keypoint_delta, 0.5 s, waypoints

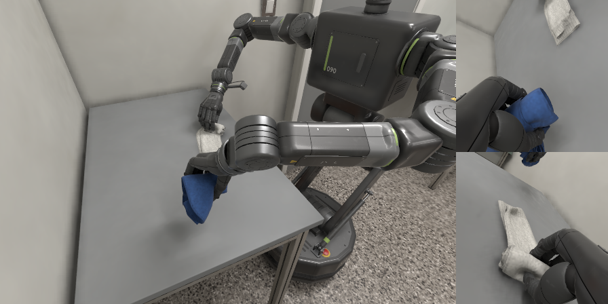R -62 500 799, -10 94 -31, -29 -33 -90, 9, tips 16 43 119, 21 66 125, 4 66 124, -13 65 122, -28 66 109. L -47 403 358, -27 95 -15, 49 0 -87, 16, tips 15 -32 124, 21 -63 125, 4 -63 125, -12 -58 122, -27 -60 110. Base. Camera 707, 0 62 78, 100 0 0

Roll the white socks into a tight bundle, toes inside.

R502507508490488465496489482t504529484i499474491m500485496r501494500l500495500 L500500500497500504502500496t500499500i500500500m500500500r500500500l500499500 B500500500
